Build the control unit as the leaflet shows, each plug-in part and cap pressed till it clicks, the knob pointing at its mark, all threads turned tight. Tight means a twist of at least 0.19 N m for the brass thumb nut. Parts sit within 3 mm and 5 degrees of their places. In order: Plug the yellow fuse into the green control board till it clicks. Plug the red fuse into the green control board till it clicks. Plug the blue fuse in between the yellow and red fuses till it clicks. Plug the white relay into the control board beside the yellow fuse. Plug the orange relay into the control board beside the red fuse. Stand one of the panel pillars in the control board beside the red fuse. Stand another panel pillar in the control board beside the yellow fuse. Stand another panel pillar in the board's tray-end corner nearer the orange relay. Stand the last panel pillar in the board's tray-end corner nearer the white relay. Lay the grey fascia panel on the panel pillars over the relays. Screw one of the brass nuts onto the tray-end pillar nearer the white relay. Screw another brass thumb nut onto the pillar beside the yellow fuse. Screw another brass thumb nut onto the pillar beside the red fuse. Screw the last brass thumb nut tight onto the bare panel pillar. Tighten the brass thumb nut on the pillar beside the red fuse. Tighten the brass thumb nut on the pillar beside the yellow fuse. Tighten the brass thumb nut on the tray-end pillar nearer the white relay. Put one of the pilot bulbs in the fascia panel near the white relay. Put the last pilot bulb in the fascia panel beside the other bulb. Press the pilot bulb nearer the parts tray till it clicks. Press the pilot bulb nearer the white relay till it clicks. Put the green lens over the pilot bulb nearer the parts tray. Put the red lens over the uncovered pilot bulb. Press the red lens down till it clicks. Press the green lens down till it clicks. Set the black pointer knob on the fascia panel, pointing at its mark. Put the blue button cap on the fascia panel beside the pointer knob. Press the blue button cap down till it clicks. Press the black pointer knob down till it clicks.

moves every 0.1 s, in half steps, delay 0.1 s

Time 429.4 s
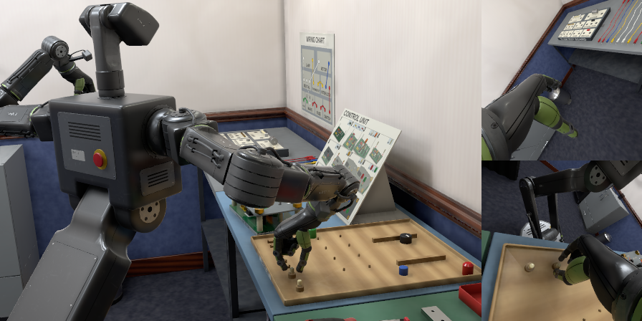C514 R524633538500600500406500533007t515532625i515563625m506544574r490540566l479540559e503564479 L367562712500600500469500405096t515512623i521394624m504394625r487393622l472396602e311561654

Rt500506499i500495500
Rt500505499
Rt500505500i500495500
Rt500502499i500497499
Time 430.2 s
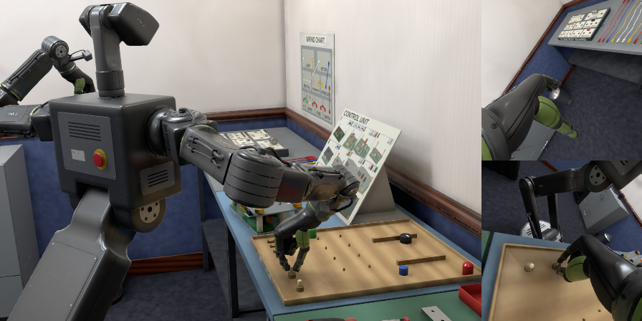C514 R524633538500600500406500533000t515538624i516557625m506544572r490540564l479540558e503564479 L367562712500600500469500405096t515512623i521394624m504394625r487393622l472396602e311561654

Ri501492497m500500497r500500497l501501498
Rm500500497l500500498
Rt501507498i501494498
Rt500502500i500498500m500500501r500500501l500500501
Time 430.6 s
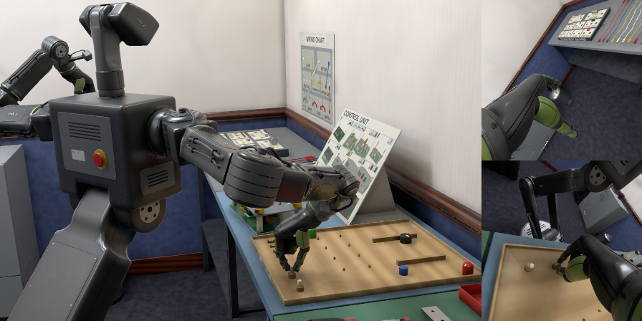C514 R524633538500600500406500533000t515538624i516557625m507544569r490540561l479540555e503564479 L367562712500600500469500405096t515512623i521394624m504394625r487393622l472396602e311561654

Rt500499500i500501500m500500502
Rt500497500i500503500
Rt500495500i499505500
Rt500490500i499509500m500500502r500500502l500500501
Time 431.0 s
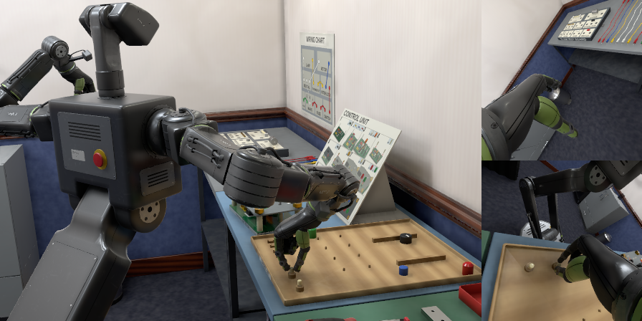C514 R524633538500600500406500533001t515536624i516559625m507544570r491540562l479540556e503564479 L367562712500600500469500405096t515512623i521394624m504394625r487393622l472396602e311561654

Rt500492500i499506500l500500502
Rm500500502r500500502
Rm500500502r500500502l500500502
hold
R502498500l500499501
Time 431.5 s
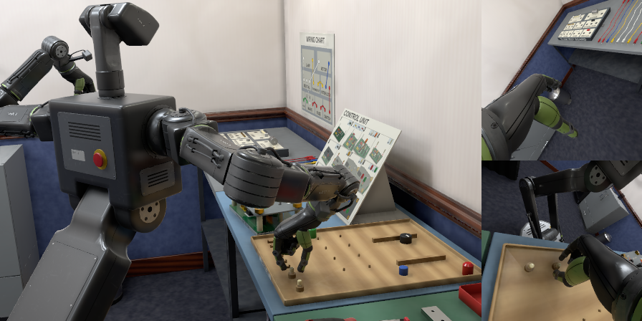C514 R524633538500600500406500533013t514527624i515566626m507544572r491540564l479540558e503564479 L367562712500600500469500405096t515512623i521394624m504394625r487393622l472396602e311561654

R502486500
R502470500
R503454490e481506491
R505448481t500501500i500498500
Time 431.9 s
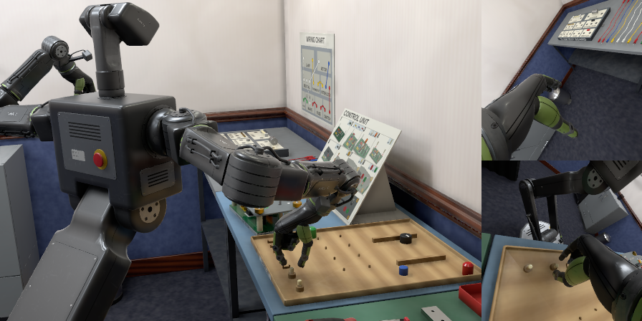C514 R524629537500600500406500533013t515527624i515566626m507544574r491540566l479539559e503564479 L367562712500600500469500405096t515512623i521394624m504394625r487393622l472396602e311561654

R505472479t501506499i501494499m500500499r499500499
R504504484498500502500t500501500i500499500m499500501r499500500
R503512490t500501500
Rr500500501
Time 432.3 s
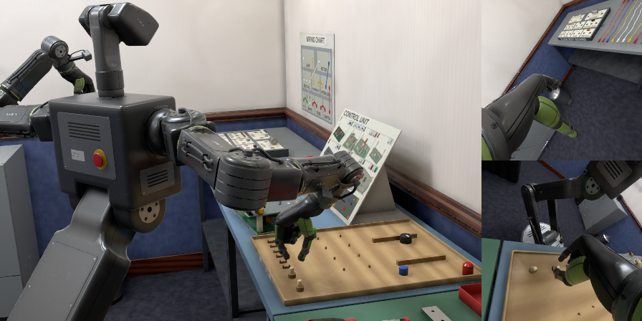C514 R525625533500600500406500534009t515530624i515563625m506544574r490540565l478539559e499565477 L366562712500600500469500405096t515512623i521394624m504394625r487393622l472396602e311561654

hold
hold
R499502510
R497504520
R498512524
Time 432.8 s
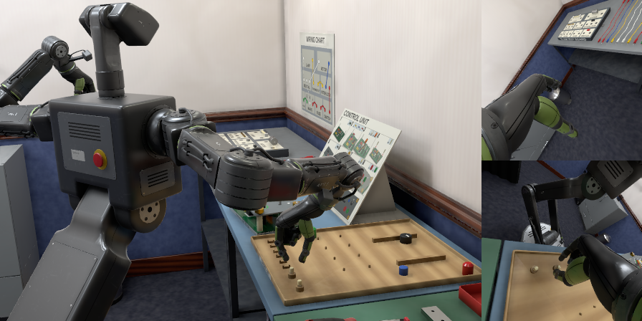C514 R525625533500600500406500534010t515529624i515565626m506544575r490540566l478539559e500565477 L366562712500600500469500405096t515512623i521394624m504394625r487393622l472396602e311561654

R498520524
R498524516
R499526506
R502524500
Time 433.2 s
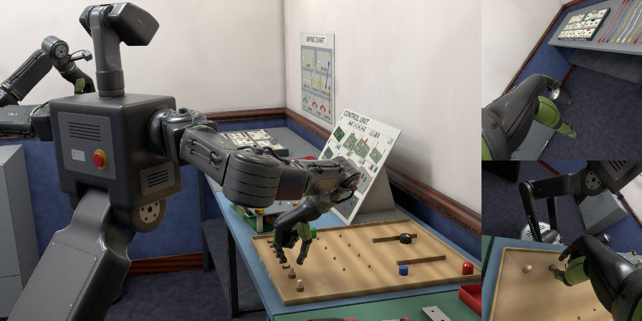C514 R524629538500600499406500533010t515529624i515565626m506544575r490540566l478539559e503564479 L367562712500600500469500405096t515512623i521394624m504394625r487393622l472396602e311561654

R502518500
R502510502
hold
hold
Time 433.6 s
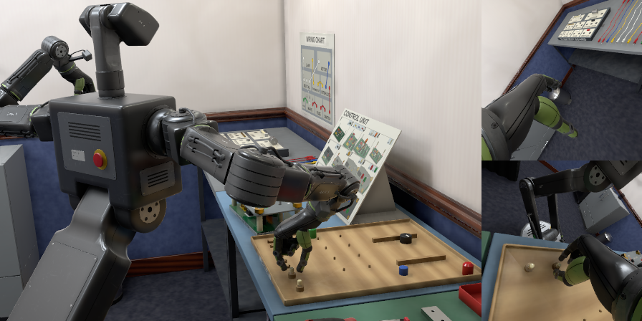C514 R524633538500600500406500533010t515529624i515565626m506544575r490540566l478539559e504564480 L366562712500600500469500405096t515512623i521394624m504394625r487393622l472396602e311561654

R500498500t500505500i500495500
hold
Ri500494500
Rt500504500i501494500
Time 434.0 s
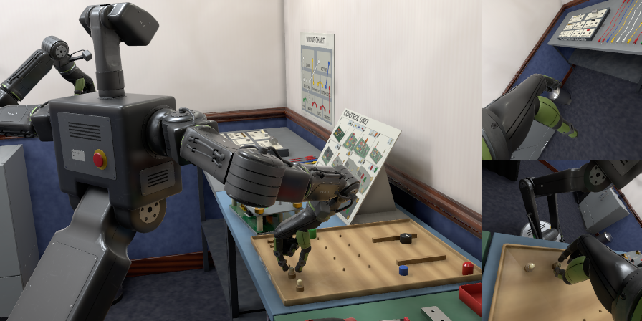C514 R524633538500600500406500533004t515533624i515561626m506544575r490540566l478539559e504564479 L367562712500600500469500405096t515512623i521394624m504394625r487393622l472396602e311561654

Rt500504500i501494500
Rt500504500i501494500
Rt500501500i500497499
Rt500505498i501493497m500500498r500501499l501500499
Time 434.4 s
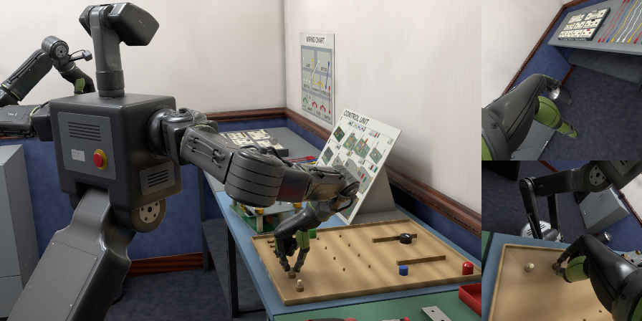C514 R524633538500600500406500533000t515536625i516557627m506544575r490540566l478539559e504564479 L366562712500600500469500405096t515512623i521394624m504394625r487393622l472396602e311561654

Rt501508497i502490496m501500497r500500497l501500497
Rt501509497i501492497
Rt501510497i501491497m500500497r500500497
Rm500500497r500500497l501500498
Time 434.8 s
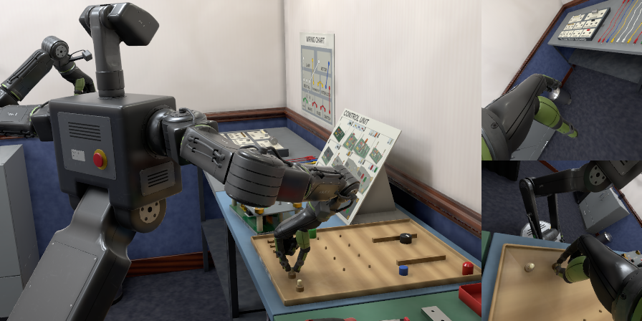C514 R524633538500600500406500533000t515536624i516555625m507544572r490540563l479539557e504564479 L367562712500600500469500405096t515512623i521394624m504394625r487393622l472396602e311561654

Rm500500497l501501498
Rt501507498i501493498l500500498
Rt500502499i500498499m500500501r500500501l500500501
Rt500499500i500501500m500500502
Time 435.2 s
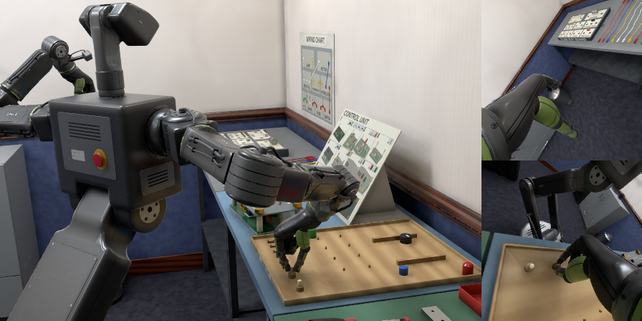C514 R524633538500600500406500533000t515536624i516556626m506544569r490540561l479540554e504564479 L367562712500600500469500405096t515512623i521394624m504394625r487393622l472396602e311561654

Rt500497500i500503500
Rt500495500i499505500
Rt500495500i499507499m500500502r500500502l500500502
Rt500498500i499505500
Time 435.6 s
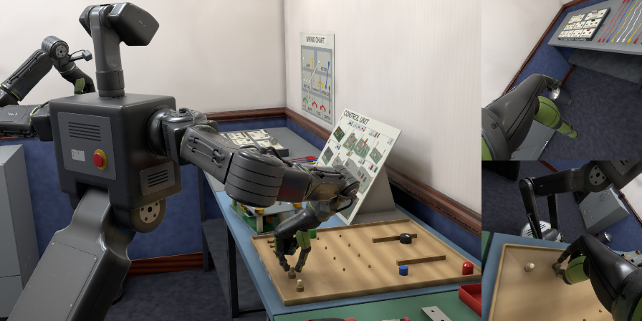C514 R524633538500600500406500533005t515532624i516559626m506544571r490540562l479539556e504564479 L367562712500600500469500405096t515512623i521394624m504394625r487393622l472396602e311561654

Rm500500502r500500502
Rm500500502r500500502l500500502
R501500504
R503502505t501505500i501494500
hold
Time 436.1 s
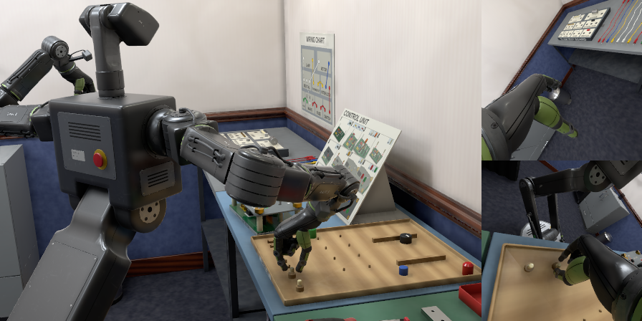C514 R524633538500600500406500533008t515531624i515563626m507544574r490540566l479539559e504564480 L367562712500600500469500405096t515512623i521394624m504394625r487393622l472396602e311561654

R502500502i501494500
Rt500504500i501494500
Rt500504500i500499500
Rt500502499i500495498
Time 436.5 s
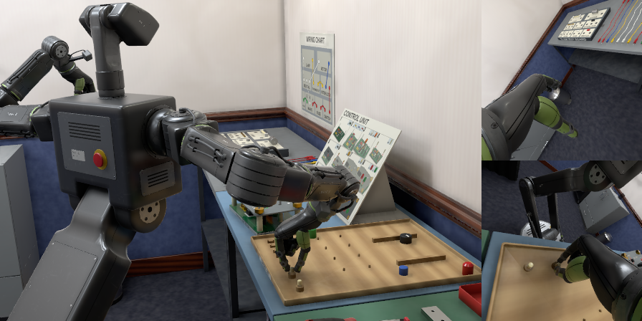C514 R524634538500600500406500533000t515536625i516557627m507544574r490540566l478539559e505564480 L367562712500600500469500405096t515512623i521394624m504394625r487393622l472396602e311561654

Rt500506497i501491496m500499497r500501498l500500498
Rt501507497i502490496m500500497r500500497l501500497
Rt501509497m500500497
Rm500500497r500500497l501501497
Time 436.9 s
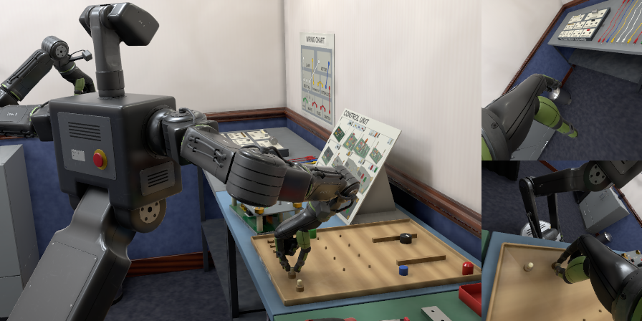C514 R524634538500600500406500533000t515536624i516556625m507544572r490540564l479539557e505564480 L367562712500600500469500405096t515512623i521394624m504394625r487393622l472396602e311561654

Ri501492498m500500497r500500497
Rm500500497l500500498
Rm500500497r500500497l500500498
Rt500505499i501493498
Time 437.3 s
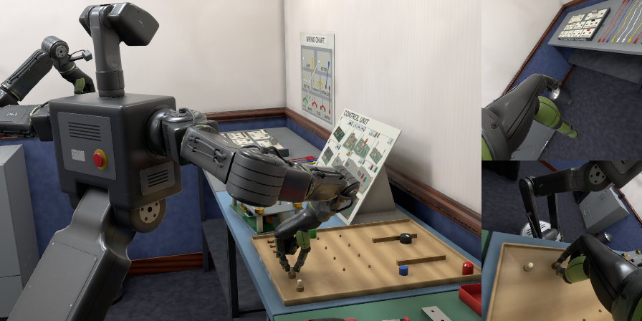C514 R524634538500600500406500533000t515537624i516557626m507544568r490540561l479540554e505564480 L366562712500600500469500405096t515512623i521394624m504394625r487393622l472396602e311561654

Rt500502500i500498499m500500501r500501500l500501500
Rt500499500i500501500r500500502l500500501
Rt500497500i500503500
Rt500495500i500505500
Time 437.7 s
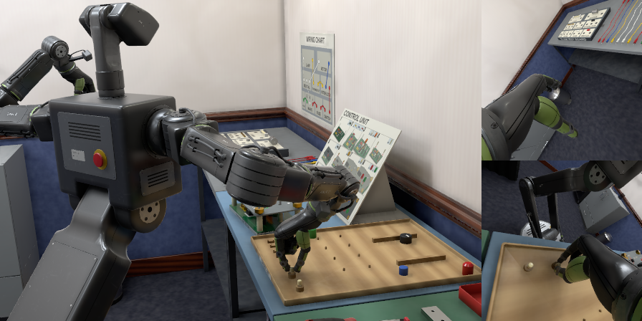C514 R524634538500600500406500533001t515535624i516558626m507544568r491540560l479540554e505564480 L367562712500600500469500405096t515512623i521394624m504394625r487393622l472396602e311561654

Rt500491500i499510499m500500502r500500502l501499502
Rt500494500i499508499m500499503l501499503
Ri499504500m500499504r500500502l500499503
Rr500500502
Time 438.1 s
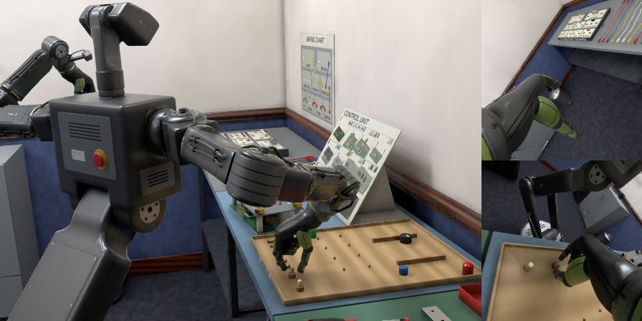C514 R524634538500600500406500533012t515528624i515566625m507543571r491540563l479539557e505564480 L367562712500600500469500405096t515512623i521394624m504394625r487393622l472396602e311561654

R500488500m500500502r500500502l500500502
R502476500m499501502e492506497
R502464500500492500500r499500502l500500502e494506497
R504456501500482500500i500498499l500500501
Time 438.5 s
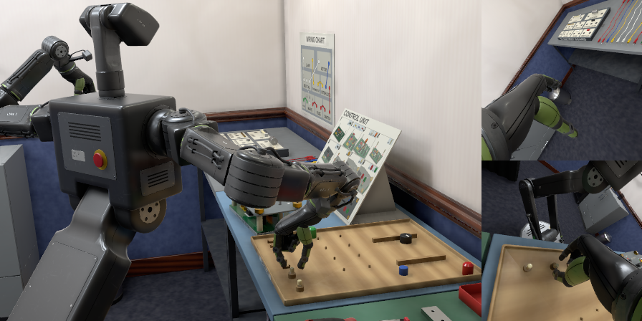C514 R524630538500600500406500533013t515527624i515566626m506543574r491540565l479539559e504565479 L367562712500600500469500405096t515512623i521394624m504394625r487393622l472396602e311561654

R506464499500474500500t500504499i501494498m500500499r500501500l500500499
R509480497500468500500t500499500i500499500m501500500r500501500l501500500
R509490495500466502500t500503500i500497500m500500499
R509492495500466502500t500506499i500494499m500500497r500500497l500501498
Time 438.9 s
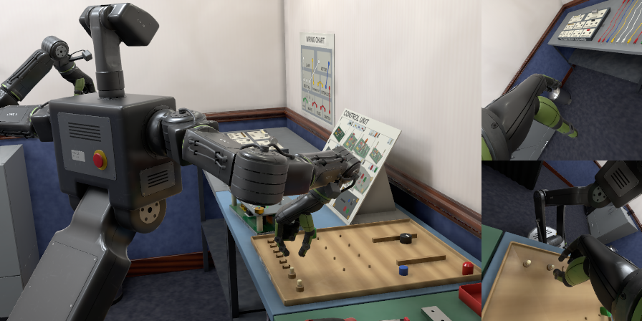C514 R525624538500600500401500513010t515529624i516564625m506544574r490540565l479539559e506564481 L367562712500600500469500405096t515512623i521394624m504394625r487393622l472396602e311561654

R507494495500464500500t501507499l500500497
R507496495500464500500t500498501i500503501m500500502r500500501l500500501e522484513
R507498497500466500500m500500502r500500502l500500502e524474514
R509500497500466500500i499506501m500500502l500500502
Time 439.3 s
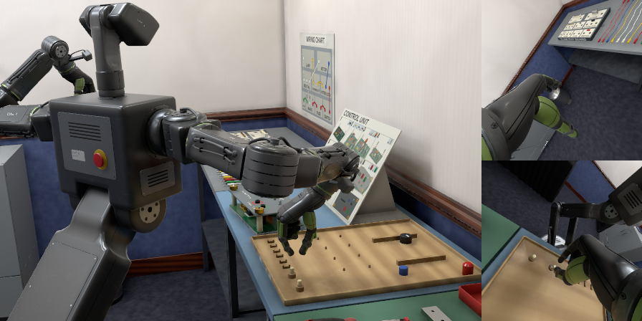C514 R526623536500600500401500486005t516532624i516561625m506543573r490540564l479539558e511562483 L366562712500600500469500405096t515512623i521394624m504394625r487393622l472396602e311561654

R507502497500464500500m500500501r500500501l500500501
R507502495500466500500
R507508497498474500500
R504512499498484502500
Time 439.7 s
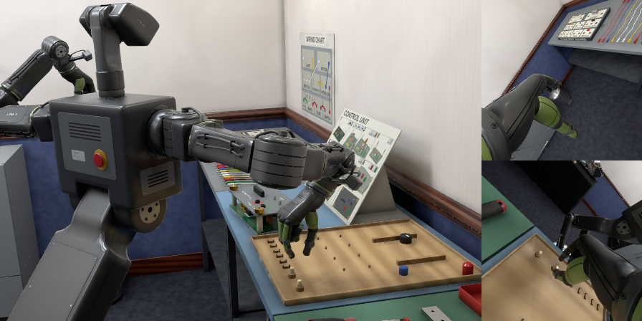C514 R528624535501600500408501462010t515529625i515564625m506544574r490540566l479539560e515559486 L367562712500600500469500405096t515512623i521394624m504394625r487393622l472396602e311561654

R502510500500492502500
hold
hold
hold
R495500507
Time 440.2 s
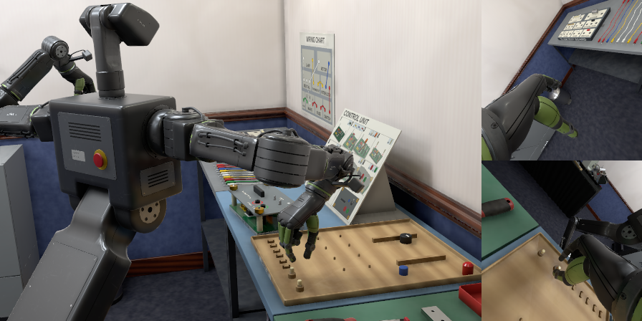C514 R528625535500600500410500457011t515529625i515564625m506544574r490540566l479539560e516559487 L367562712500600500469500405096t515512623i521394624m504394625r487393622l472396602e311561654

R488504512
R484510514
R486518514
R490524511
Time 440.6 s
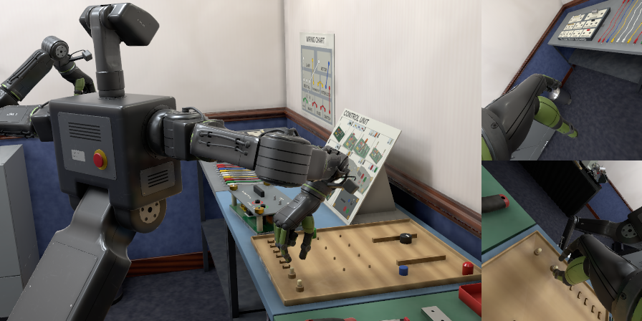C514 R525627537500600500410500457011t515529625i515564625m506544574r490540566l479539560e517559488 L367562712500600500469500405096t515512623i521394624m504394625r487393622l472396602e311561654

R497526506
R500524500
R502518500
R502510500
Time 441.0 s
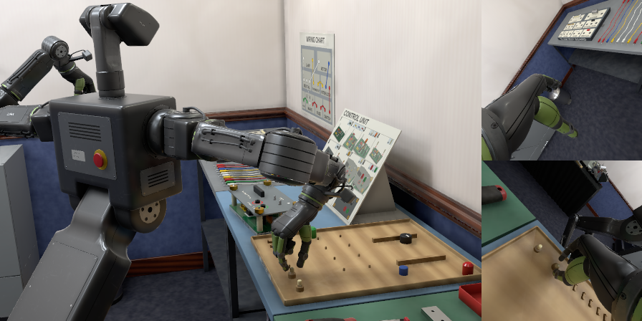C514 R524633538500600500410500457011t515529625i515564625m506544574r490540566l479539560e519559489 L367562712500600500469500405096t515512623i521394624m504394625r487393622l472396602e311561654

hold
hold
Rt500507499i500496500
hold
Rt500506500i501496500
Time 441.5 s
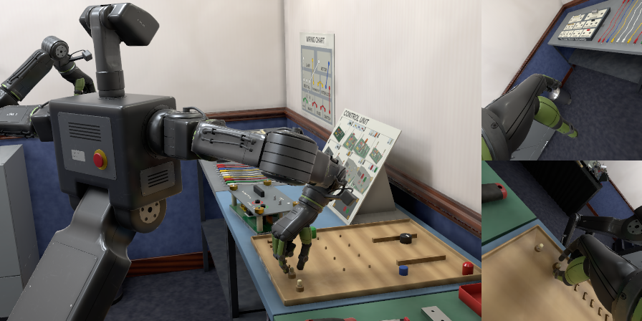C514 R524634538500600500410500457009t515530625i515564625m506544574r490540566l479539560e519559490 L367562712500600500469500405096t515512623i521394624m504394625r487393622l472396602e311561654

Rt500504500i501496500
Rt500503500i501496500
Rt500504500i500496500
Rt500504500i500496500
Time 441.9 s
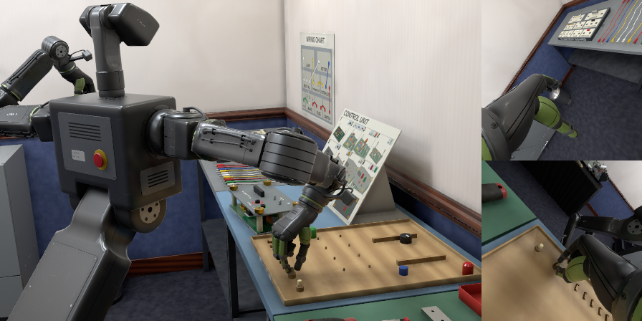C514 R524633538500600500410500457000t515536624i516559625m506544574r490540566l479539560e519559490 L367562712500600500469500405096t515512623i521394624m504394625r487393622l472396602e311561654

Rt500501499i500498499
Rt500503498i501495498m500500498r500500498l500500498
Rm500500497r500500497
Rt501506499i501495499m500500497l501500497
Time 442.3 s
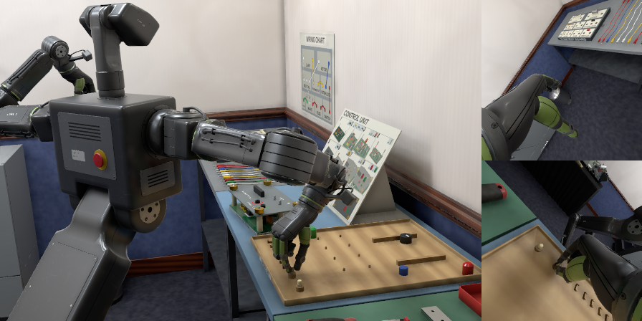C514 R524633538500600500410500457000t515537624i516557625m506544574r490540566l479539559e519559490 L367562712500600500469500405096t515512623i521394624m504394625r487393622l472396602e311561654

Rm500500497r500500497
Rt501506499m500500497r500500497l501501498
Ri500494498m500500497l500501498
Rm500500497r500501498
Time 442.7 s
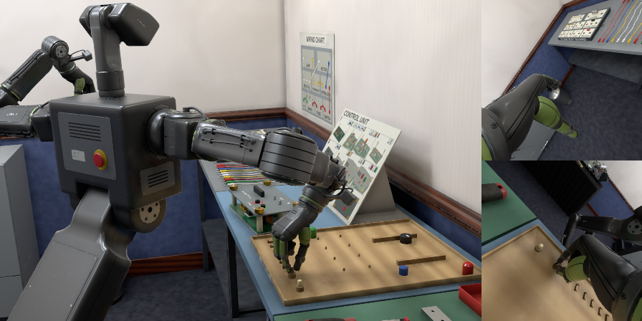C514 R524633538500600500410500457000t515538624i516557626m506544570r490540562l479539556e519559490 L367562712500600500469500405096t515512623i521394624m504394625r487393622l472396602e311561654

Rt500504499i500495499l500500499
Rt500501500i500499500m500500501r500500501l500500501
Rt500499500i500501500
Rt500497500i500503500
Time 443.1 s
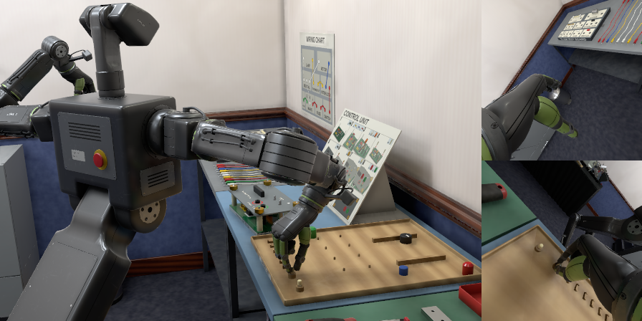C514 R524633538500600500410500457000t515538624i516557626m506544567r490541560l479540555e519559490 L367562712500600500469500405096t515512623i521394624m504394625r487393622l472396602e311561654

Rt500495500i500505500
Rt500494500i499506500m500500502r500500502l500500501
Rt500496500i499504500l500500502
Rm500500502r500500502
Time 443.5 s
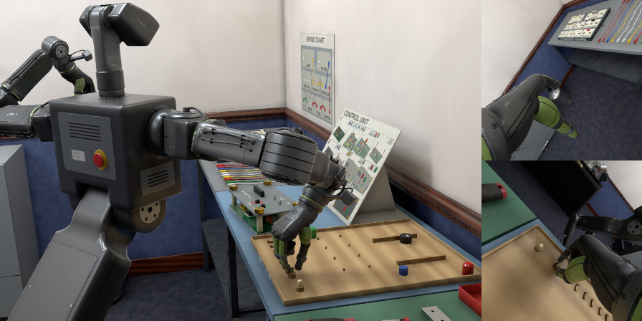C514 R524633538500600500410500457005t515533625i516562626m506544570r490540562l478540556e519559490 L367562712500600500469500405096t515512623i521394624m504394625r487393622l472396602e311561654

Rm500500502r500500502l500500502
Rm500500502r500500502
Rm500500502
R502498502i500499500r500500501l501499501
Rm500500501
R500500502
hold
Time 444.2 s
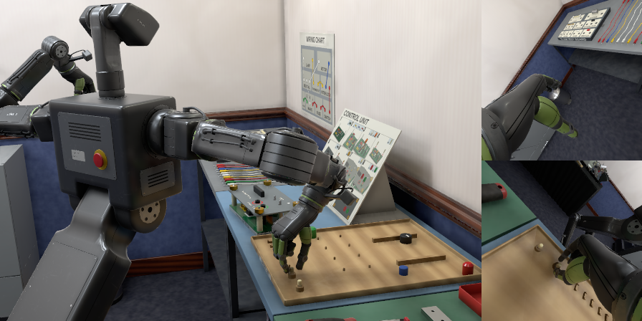C514 R524633538500600500410500457007t515531625i515563626m507544574r490540566l479539559e519559490 L367562712500600500469500405096t515512623i521394624m504394625r487393622l472396602e311561654

R498504502
R496506501t500506500i501494500
hold
R500500502i501493500
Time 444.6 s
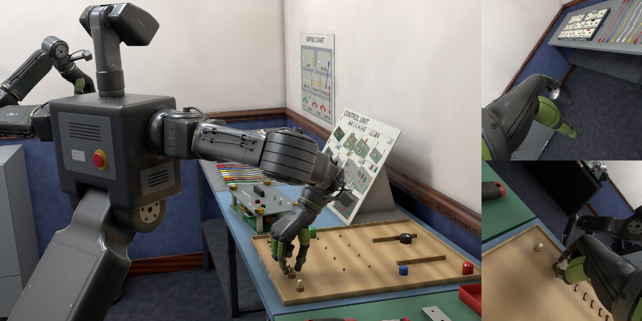C514 R524634538500600500410500457004t515533625i516560626m507544574r490540566l479539560e520559490 L367562712500600500469500405096t515512623i521394624m504394625r487393622l472396602e311561654

Rt500505500i501493500
Rt500503499i500496499
Rt501508497i501492497m500500498r500500498l500500498
Rt501510496i501491496m500500497r500500497
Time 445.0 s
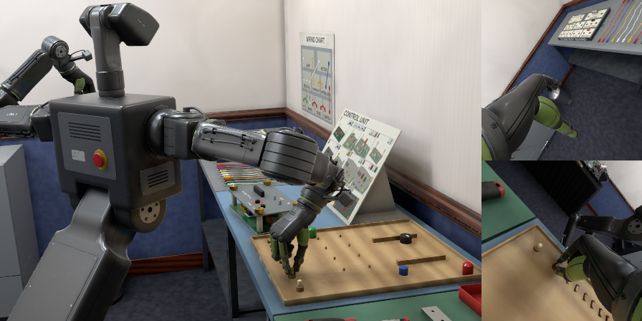C514 R523634538500600500410500457000t515535625i516556626m507544574r490540566l479539559e520559490 L367562712500600500469500405096t515512623i521394624m504394625r487393622l472396602e311561654

Rt501511496i502490496m500500497l501500497
Rt501511497m500500497r500500497
Rt501510498m500500497r500500497l501500497
Rm500500497
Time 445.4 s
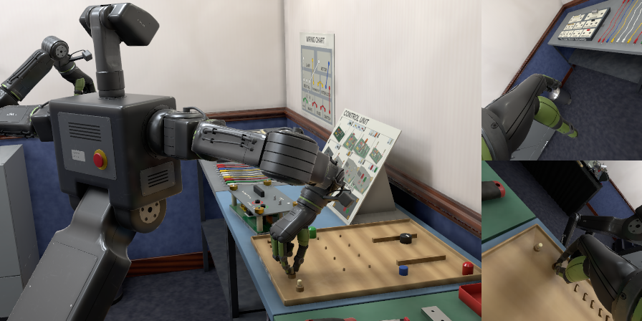C514 R523634538500600500410500457000t515537624i516556626m507544570r491540562l480539556e520559490 L367562712500600500469500405096t515512623i521394624m504394625r487393622l472396602e311561654

R502496500t501510497m500500497r499500497l500500498
R502486500m500500497l500500498
R500472502m500500497r500501497l500500498
R499452506
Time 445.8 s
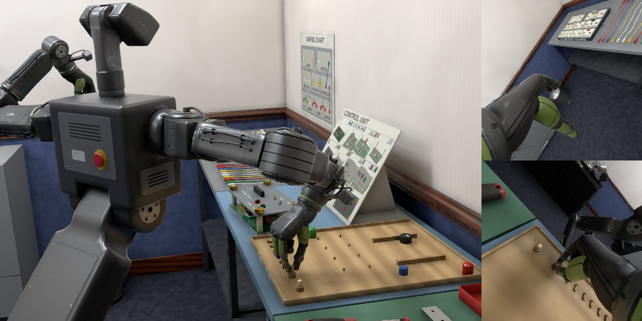C514 R524632538500600500410500457000t515537625i516556626m507544566r490540559l479539554e519559489 L367562712500600500469500405096t515512623i521394624m504394625r487393622l472396602e311561654

R500436514m500500497r500501498l500501498
R497432534500502498500
R492438555
R488450579500504500500i501490497m500501499r499501499l500501499
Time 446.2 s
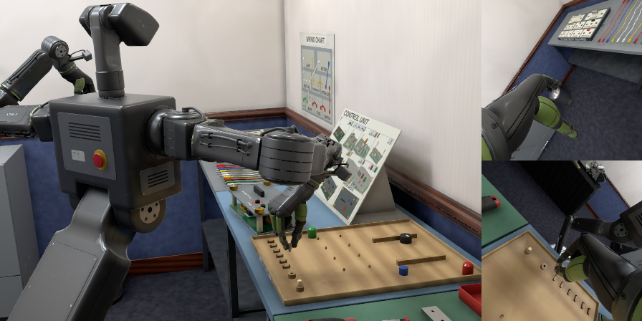C514 R523619543501600500409501458000t515537625i516556626m507544563r490541557l479540552e518558489 L366562711500600500469500405096t515512623i521394624m504394625r487393622l472396602e311561654

R486464595
R483472601500504502500
R482474603500504500500r500502500l500501500
R482476605502506500500
